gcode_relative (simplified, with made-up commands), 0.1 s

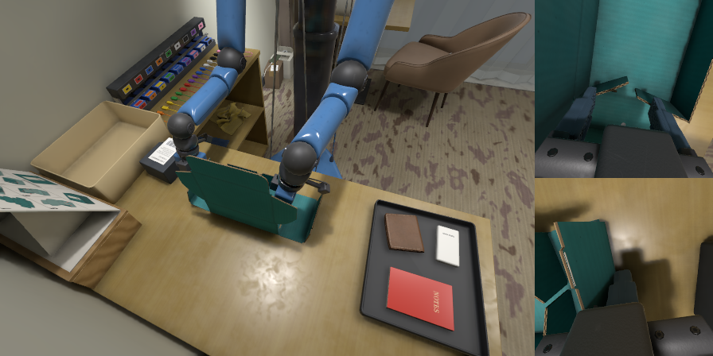R 563 -240 849, 21 2 -98, -3 -100 -2, 0. L 587 82 900, 3 -21 -98, -100 2 -3, 72. Base. Camera 927 215 1543, -53 -26 -81, -34 94 -8

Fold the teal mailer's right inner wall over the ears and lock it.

T1 G91 G1 X-0.5 Y-1.2 Z7.4 A4.8 B-0.5 C-0.1 S35.0
T2 G91 G1 X0.0 Y0.0 Z0.0 A0.0 B0.0 C0.0 S71.6
